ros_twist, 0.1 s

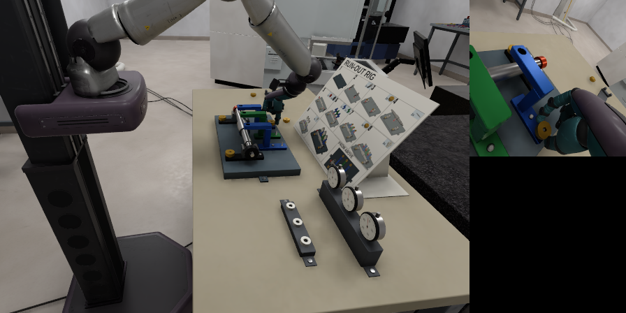R 579 92 912, -1 -1 -100, -34 94 -1, 2, tips 1 35 125, 30 59 125, 7 44 75, -9 40 68, -20 39 62. Base. Camera 241 -739 1331, 20 81 -55, 98 -22 4

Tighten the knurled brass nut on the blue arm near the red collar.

twist: {linear: {x: 0.000, y: 0.000, z: 0.000}, angular: {x: 0.00, y: 0.00, z: 0.00}}
gripper: {position: 0.000}
thumb: {thumb_x: 0.028, thumb_y: -0.009, thumb_z: 0.005}
index: {index_x: 0.000, index_y: 0.000, index_z: 0.000}
middle: {middle_x: 0.000, middle_y: 0.000, middle_z: 0.000}
ring: {ring_x: 0.000, ring_y: 0.000, ring_z: 0.000}
little: {little_x: 0.000, little_y: 0.000, little_z: 0.000}
cmd_vel: {linear: {x: 0.000, y: 0.000}, angular: {z: 0.00}}
